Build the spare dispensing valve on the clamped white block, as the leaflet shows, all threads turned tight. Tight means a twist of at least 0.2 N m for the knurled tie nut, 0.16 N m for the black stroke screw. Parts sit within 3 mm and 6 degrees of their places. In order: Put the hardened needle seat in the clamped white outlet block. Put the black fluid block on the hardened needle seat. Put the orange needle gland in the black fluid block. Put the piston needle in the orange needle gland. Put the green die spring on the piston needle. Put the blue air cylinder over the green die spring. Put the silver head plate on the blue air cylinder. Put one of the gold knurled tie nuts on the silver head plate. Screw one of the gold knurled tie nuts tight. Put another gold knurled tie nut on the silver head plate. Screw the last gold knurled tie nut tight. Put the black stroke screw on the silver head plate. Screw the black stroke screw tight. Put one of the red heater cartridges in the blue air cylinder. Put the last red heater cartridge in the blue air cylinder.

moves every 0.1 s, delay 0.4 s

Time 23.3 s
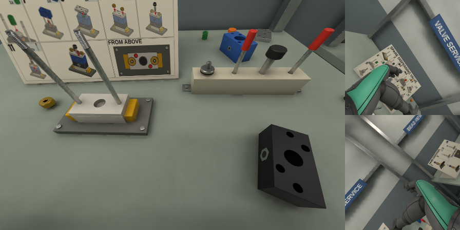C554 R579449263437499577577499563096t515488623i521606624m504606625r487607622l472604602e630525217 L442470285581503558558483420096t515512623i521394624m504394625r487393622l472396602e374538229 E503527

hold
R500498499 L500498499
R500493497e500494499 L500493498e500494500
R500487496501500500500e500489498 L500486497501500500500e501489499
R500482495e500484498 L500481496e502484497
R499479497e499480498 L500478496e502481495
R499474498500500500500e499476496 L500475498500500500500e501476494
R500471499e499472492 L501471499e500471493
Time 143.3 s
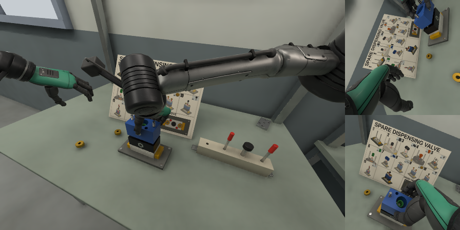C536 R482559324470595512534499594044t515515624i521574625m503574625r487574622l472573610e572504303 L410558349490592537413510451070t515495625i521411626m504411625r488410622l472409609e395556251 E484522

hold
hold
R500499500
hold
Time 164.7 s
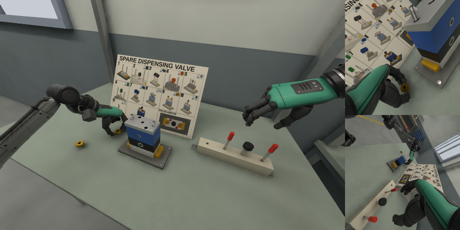C536 R568546318502596527402497518064t515507624i523586625m507586625r490540566l478539559e628546246 L446587342500600500436500423028t515476625i524434625m506432625r490460566l478461560e404570253 E484522

Li500499499m500505500
Lt500497500i500501500m501500500
Lt501490498i499504499m500501499r500500499l501500499
Lt501487497i499506499m500503498r500500497l501500497
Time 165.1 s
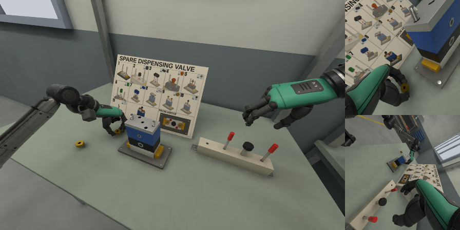C536 R568546318502596527402497518064t515507624i523586625m507586625r490540566l478539559e628546246 L446587342500600500436500423022t515473625i524436626m506437625r490460566l478461560e404570253 E484522

Lm499505498
Lt501488497i499507498m500506498r500500497l501500497
Lt502486496i499508497m500507497r500500497
Lt501490497i499506498m500505498r500500498
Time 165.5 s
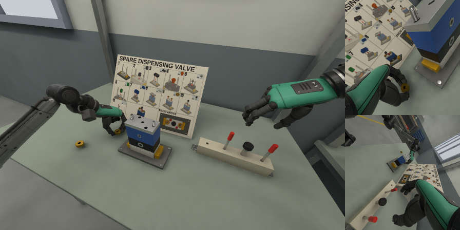C536 R568546318502596527402497518064t515507624i523586625m507586625r490540566l478539559e628546246 L446587342500600500436500423020t515472625i524437625m506438625r490460565l479461559e404570253 E484522

L500500500500499499500t500496499i500502499m500501499r500500501l500500501
Lt500501500i500499500m500499500
Lt500501500i500498500m500498500
Lt500502500i500497500m500498500
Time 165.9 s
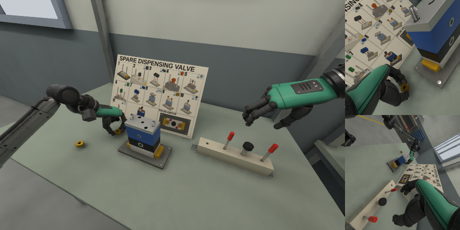C536 R568546318502596527402497518064t515507624i523586625m507586625r490540566l478539559e628546246 L446587342500600500436500423018t515471624i524437625m507439625r490460561l479461556e404570253 E484522

L501499499t500502500i500497500m500497500
Lt500505500i500494500m500493500r500500501l500500501
Lt500503500r500500502l500500502
hold
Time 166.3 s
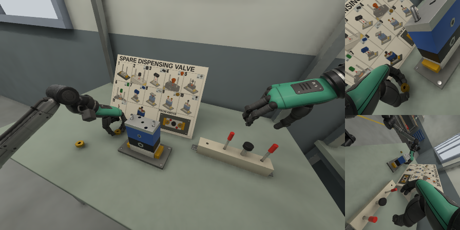C536 R568546318502596527402497518064t515507624i523586625m507586625r490540566l478539559e628546246 L446587342501600500437501422022t514473625i524435625m507437625r490460563l479461557e404570253 E484522

Lt501500500r500500502
Ll500500501
Lt500496500i500502500m500502500
Lt500494500i500504500m500504500
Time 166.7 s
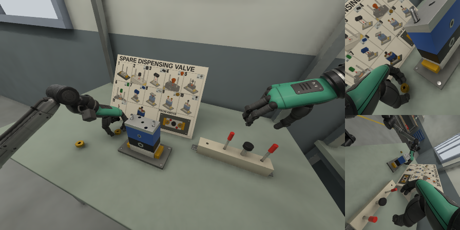C536 R568546318502596527402497518064t515507624i523586625m507586625r490540566l478539559e628546246 L446587342501600500437501422032t514477624i524429625m507430625r490460564l478461558e404570253 E484522

Li500504500m500504500
Lt500495500i500504500m500504500
Lt500495500i500504500m500504500
Lt500501500i500504500m500504500
Lt500497499i500501500m500501500
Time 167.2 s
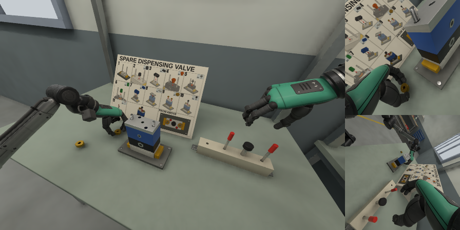C536 R568546318502596527402497518064t515507624i523586625m507586625r490540566l478539559e628546246 L446587342501600500437500422026t515473625i524432625m507432625r490460566l478461559e404570253 E484522

Lt501488496i499504498m499504498r500499498l501500499
Lt502480494i499506498m499506497r500500497l501500497
Lt502480493i499509497m500508496r500500497
Lr500500497l501500497
Lt502482494i498510497m500509497r500500497
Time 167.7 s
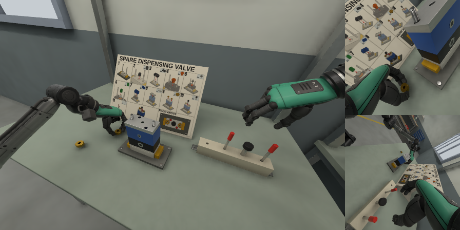C536 R568546318502596527402497518064t515507624i523586625m507586625r490540566l478539559e628546246 L446587342501600500437501422022t515472625i524435625m507436625r490460566l478461559e404570253 E484522

Lr500500497l500500498
Lr500500497l500500498
hold
L500498500r500499498l500499498
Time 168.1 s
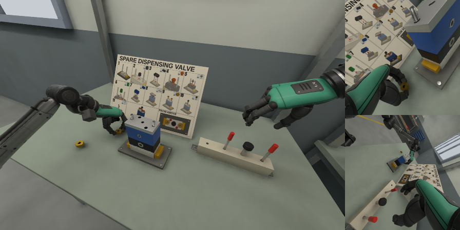C536 R568546318502596527402497518064t515507624i523586625m507586625r490540566l478539559e628546246 L446587342501600500437500422018t515468624i524435625m507436625r490460562l479461556e404570252 E484522

L500490499
L501479499e498489505
L505465496t501483494r500499499l500499499
L510456493500499500500
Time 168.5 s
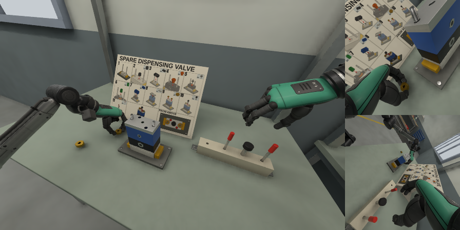C536 R568546318502596527402497518064t515507624i523586625m507586625r490540566l478539559e628546246 L446587342501600500437500422018t515468624i524435625m506436625r490460559l479460554e404570252 E484522

L516451489
L519450486500498500500r499499499l500499499
L520450485500498500500
L520451485500498500500
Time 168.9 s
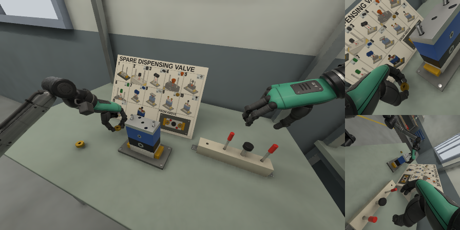C536 R568547318502596527402497518064t515507624i523586625m507586625r490540566l478539559e628547246 L447580342501600500437501422018t515468624i524435625m506436625r490459557l478459552e403567254 E484522

L523453483500498500500
L526458481500497500500
L529472479499497500500
L529488479499497501500
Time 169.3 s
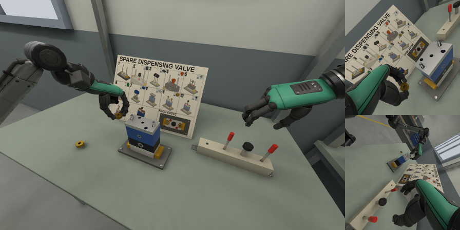C536 R568547318502596527402497518064t515507624i523586625m507586625r490540566l478539559e628547246 L454559337502600500439501421018t515468624i524435625m506436625r490458556l478458551e405559260 E484522

L520503486
L509511494
L501510499500500499500
hold
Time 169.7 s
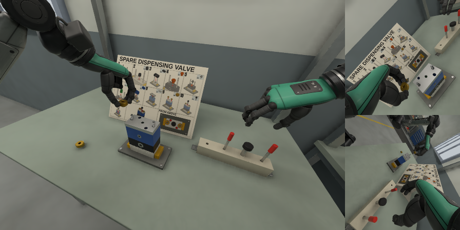C536 R568547318502596527402497518064t515507624i523586625m507586625r490540566l478539559e628547246 L465543329501600500442501419018t515468624i524435625m506436625r490458556l478458551e409552266 E484522

hold
hold
L500501500
L500503500
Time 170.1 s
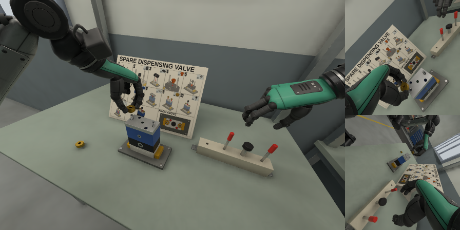C536 R568547318502596527402497518064t515507624i523586625m507586625r490540566l478539559e628547246 L470545326501600499443500418018t515468624i524435625m506436625r490458556l478458551e410553266 E484522

L500504500
L501503500
L501503500
hold
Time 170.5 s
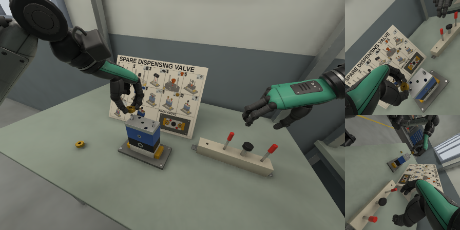C536 R568547318502596527402497518064t515507624i523586625m507586625r490540566l478539559e628547246 L470546326501600499443500418018t515468624i524435625m506436625r490458556l478458551e410554266 E484522

L500502500
L500502500
L500503499
L499503499
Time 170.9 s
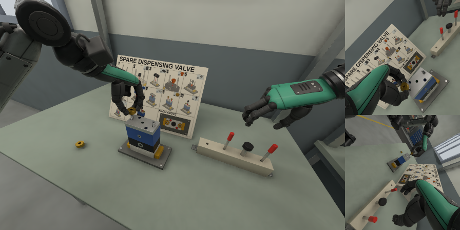C536 R568547318502596527402497518064t515507624i523586625m507586625r490540566l478539559e628547246 L470548326501600499443500418018t515468624i524435625m506436625r490458556l478458551e410555266 E484522

L500504500
L500504500
L500504500
L500504500
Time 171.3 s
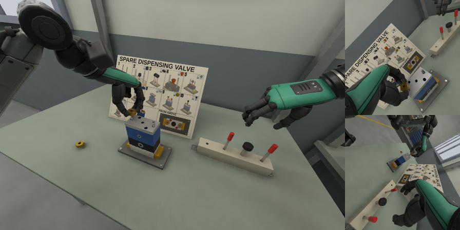C536 R568547318502596527402497518064t515507624i523586625m507586625r490540566l478539559e628547246 L470549326501600499443500418018t515468624i524435625m506436625r490458556l478458551e409555265 E484522

L500503500
hold
hold
hold
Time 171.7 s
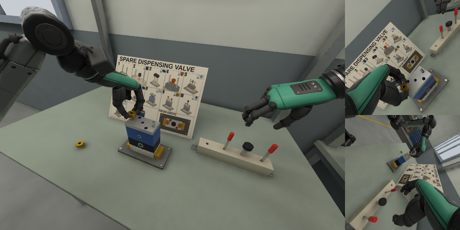C536 R568547318502596527402497518064t515507624i523586625m507586625r490540566l478539559e628547246 L470551326501600499443500418018t515469624i524435625m506436625r490458556l478458551e409557265 E484522

Lt501491498i499505499m500504498
Lt500499500i500499500m500501500
Lt500501500m500499500
Lt500501500i500498500m500498500
Lt500501500i500498500m500498500
Lt500502500i500497500m500497500
Lt500504499m500496500
hold
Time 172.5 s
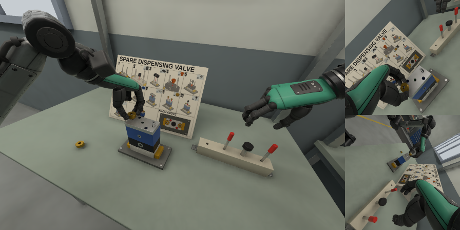C536 R568547318502596527402497518064t515507624i523586625m507586625r490540566l478539559e628547246 L470551326501600499443500418022t515471624i524434625m506435625r490458556l478458551e409557264 E484522

Lt500503500i500499500m500498500r500502503l500500503
Li500499500m500499500r500502506l500501504
L496500503m500499500l501503506
L488500510i500499500l501502503
L482500508r500500502l500500502
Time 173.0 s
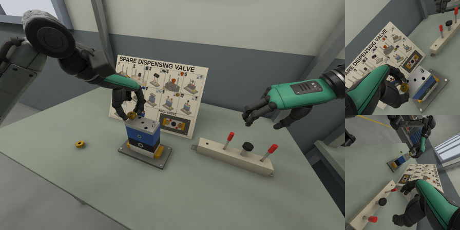C536 R568547318502596527402497518064t515507624i523586625m507586625r490540566l478539559e628547246 L470551326501600499443500418029t514475624i524431625m506431625r490458556l478458551e409557264 E484522

L479500495r500500502l500500502
L490500485t501501500
L509499485r500500502
L524499484500500500500r500500502l501500501e504499504
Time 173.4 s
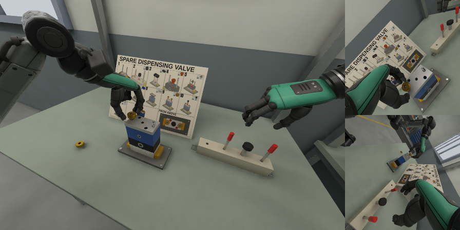C536 R568547318502596527402497518064t515507624i523586625m507586625r490540566l478539559e628547247 L468551328501600499443500418032t514477624i524430625m506430625r490460562l478460557e408557264 E484522

L530499476i501505500
L529499485i501511499l501501501
L531499511i501508499m501509498
L519499529i501501500m500507499
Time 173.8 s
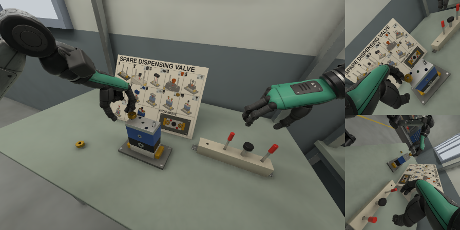C536 R569547318502596527402497518064t515507624i523586625m507586625r490540566l478539559e629547246 L464551325501600500444501417035t515477624i522425626m506429625r490460564l478460558e406558261 E484522

L496501526i500498500m500501500
L479501519
L474500520i500499500
L471501511t489498500
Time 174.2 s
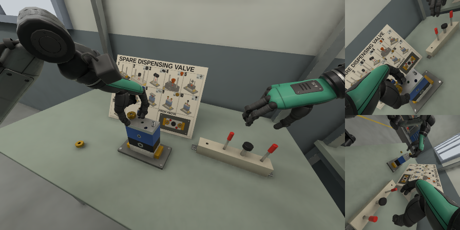C536 R568546318502596527402497518064t515507624i523586625m507586625r490540566l478539559e628547247 L476551323501600500444500417033t515478624i524431625m506428625r490460566l479461560e410557266 E484522

L464501489
L477502474t486488499
L504500475t497497500
L524498480t501500500
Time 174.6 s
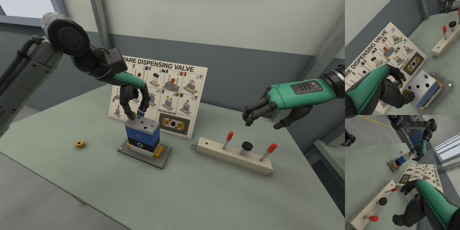C536 R568547318502596527402497518064t515507624i523586625m507586625r490540566l478539559e628547247 L472551332501600499443500418039t532484624i524429625m506430625r490460566l479461560e411555267 E484522

L530498475
L528499486i501511499
L530500512m501509498
L518499529i500501500m500507498
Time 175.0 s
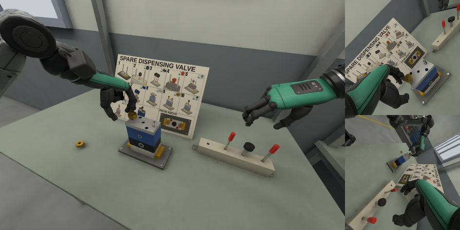C536 R569546318502596527402497518064t515507624i523586625m507586625r490540566l478539559e629546246 L464551325501600500445501417034t513476624i523425626m506429625r490460566l479461560e405557260 E484522

L496500525i500499500m500501500
L479501519
L474500521i500499500
L470501511t492500500
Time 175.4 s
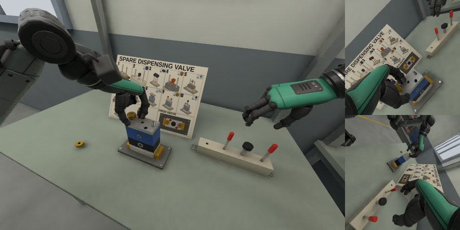C536 R568546318502596527402497518064t515507624i523586625m507586625r490540566l478539559e628547247 L476551323501600500444500417032t515477624i524431625m506428625r490460566l479461560e410557266 E484522

L463501489t484496500
L475502475t485489499
L504500476t493496499
L524498479t497499500
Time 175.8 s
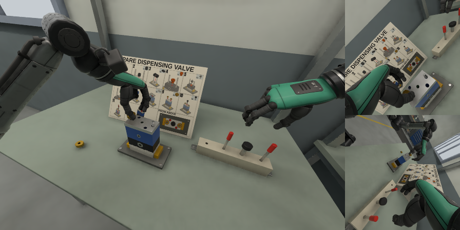C536 R568547318502596527402497518064t515507624i523586625m507586625r490540566l478539559e628547247 L472551332502600499443500418037t533482624i524430625m506430625r490460566l479461560e411555267 E484522

L530498475t500500501
L528499486i501510499
L531500511t501500500i500506499m501509498
L518499529i500501500m501507498
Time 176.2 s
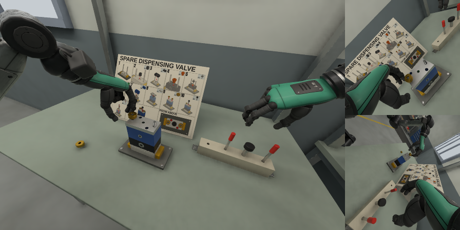C536 R569546318502596527402497518064t515507624i523586625m507586625r490540566l478539559e629546246 L465552325501600500445501417034t515477624i523426626m506430625r490460566l479461560e406558261 E484522

L496501526m500501500
L478501519
L474500520i500499500
L470501511t492500500
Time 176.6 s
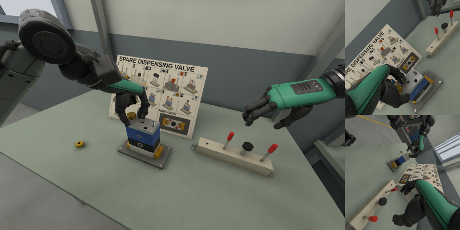C536 R568546318502596527402497518064t515507624i523586625m507586625r490540566l478539559e628547247 L476551323501600500444500417033t515477625i524430625m506428625r490460566l479461560e410557266 E484522

L463501489t484496500e475504480
L475502475t485489499
L504500476t493496499
L524499479t498499500
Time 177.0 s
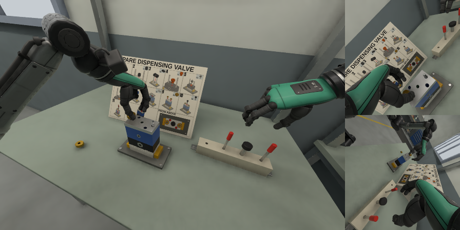C536 R568547318502596527402497518064t515507624i523586625m507586625r490540566l478539559e628547247 L472551332501600499443500418037t533481624i524430625m506430625r490460566l479461560e411556267 E484522

L530499475i501504500
L528499486i501511500
L530499512i500506499m501509498
L518499529i500501499m501507498
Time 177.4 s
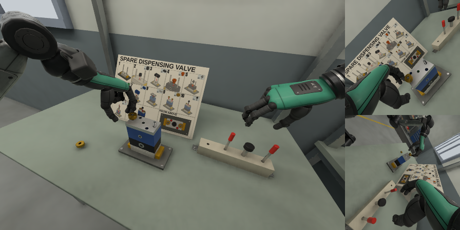C536 R569547318502596527402497518064t515507624i523586625m507586625r490540566l478539559e629547246 L465552325501600500445501417034t515477624i523426626m506430625r490460566l479461560e405557260 E484522

L496501525i500499500m500501500
L478501519
L474499520i500499500
L470500511t492499500
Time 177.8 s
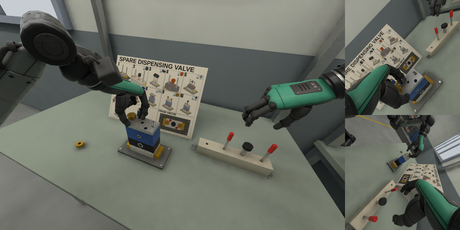C536 R568547318502596527402497518064t515507624i523586625m507586625r490540566l478539559e628547247 L476552323501600500444500417032t515477624i524431626m506429626r490460566l479461560e410557266 E484522

L464501489t485495500
L476502475t487488499
L503500475t494496500
L523498479t498499500
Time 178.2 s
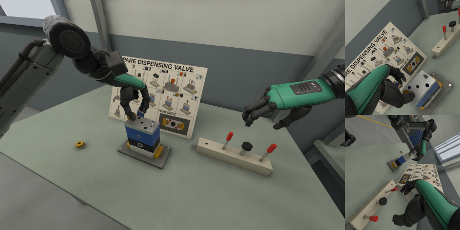C536 R568547319502596527402497518064t515507624i523586625m507586625r490540566l478539559e628547247 L472552332502600499443500418038t532482624i524430625m506430625r490460566l479461560e410555267 E484522

L530499475
L529499486i501511499
L530499512m501509498
L518499529i500501500m501507498
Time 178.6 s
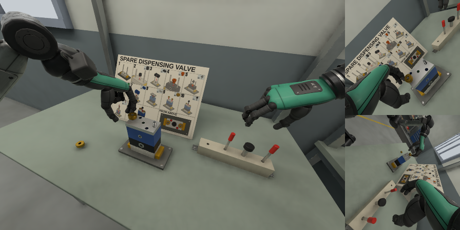C536 R569547318502596527402497518064t515507624i523586625m507586625r490540566l478539559e629547246 L464552325501600500445501417034t515476624i522425625m506430626r490460566l479461560e405557260 E484522

L495501525i500499500m500501499
L478501519m500499500
L474500520t497500500
L470501511t492501500
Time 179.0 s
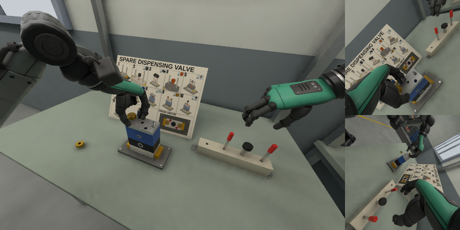C536 R568547318502596527402497518064t515507624i523586625m507586625r490540566l478539559e628547247 L476552323501600500444500417032t515477624i524431625m506429626r490460566l479461560e410557266 E484522

L463501489t483498500
L472501476t479492500
L502501476t490495499
L523499479t497498500
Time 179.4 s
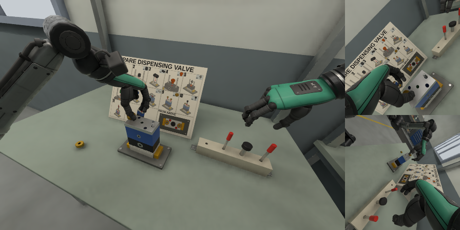C536 R568547319502596527402497518064t515507624i523586625m507586625r490540566l478539559e628547247 L472552332502600499443500418035t533480624i524430625m506429625r490460566l479461560e410556267 E484522

L530499475t501500500i501503500
L529499485i501510499
L531499511i500506499m501509498
L518499529i500501500m501507498
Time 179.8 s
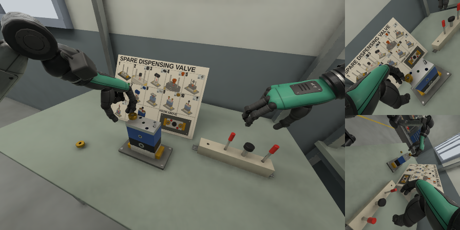C536 R569547318502596527402497518064t515507624i523586625m507586625r490540566l478539559e629547246 L465552325501600500445501417034t514477624i522426625m506429625r490460566l479461560e406558260 E484522

L495501526m500502500
L478501519m500500501
L474500520
L474501516t492499500m500499500
